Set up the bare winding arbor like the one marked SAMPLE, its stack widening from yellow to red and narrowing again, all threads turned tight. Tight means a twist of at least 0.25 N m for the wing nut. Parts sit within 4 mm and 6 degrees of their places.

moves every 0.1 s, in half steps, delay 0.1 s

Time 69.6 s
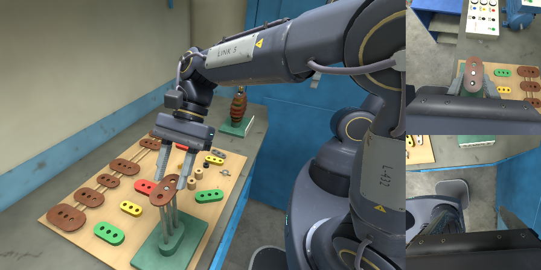C534 R597564430500600500544500590110e666515394 L482579324473581448411499545041e540504295

L501524498499502498500
L501532498
L502536499500500500500
L502556499
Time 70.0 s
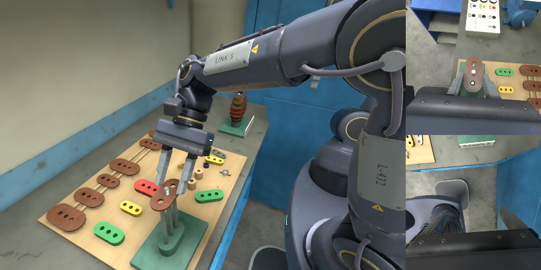C534 R597564430500600500544500590110e666515394 L482584324474581447411501545041e539505297

L501576498
L500588500
L502590501
L502588499e460524530
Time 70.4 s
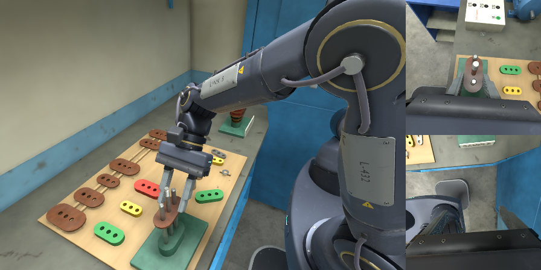C534 R597564430500600500544500590110e666515394 L482599324474581447411500545041e534507302

L502584499
L501560498
L502530501502500501514
L502514499
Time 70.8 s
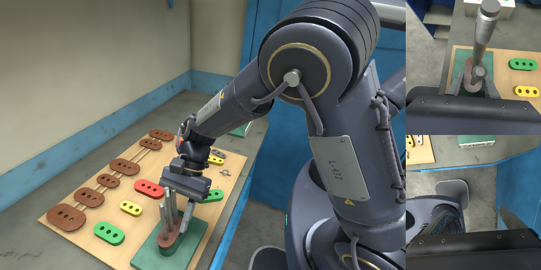C534 R597564430500600500544500590110e666515394 L482616324474581447411501545041e526512309

L502506499
L501502498
hold
hold
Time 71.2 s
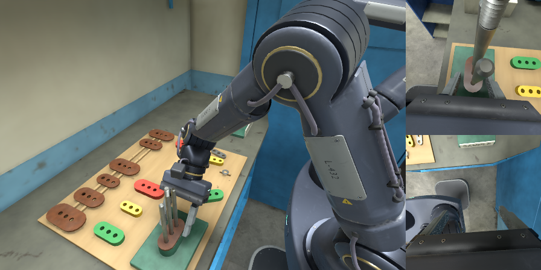C534 R597564430500600500544500590110e666515394 L482618324474581448411500545055e525513309

hold
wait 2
L507492510500502500500
L514486525500506500500
L519488541498518501500
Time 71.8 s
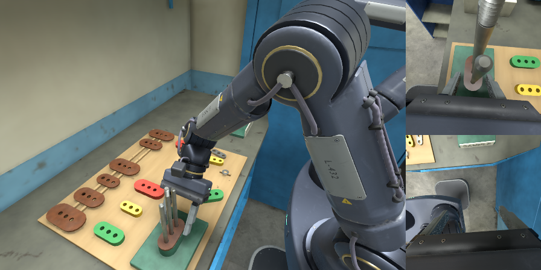C534 R597564430500600500544500590110e666515394 L483617326473581448411500546055e526513310

L524494553498530501496
L528496562498536501500
L527498564498536501492
L526500562497536503500
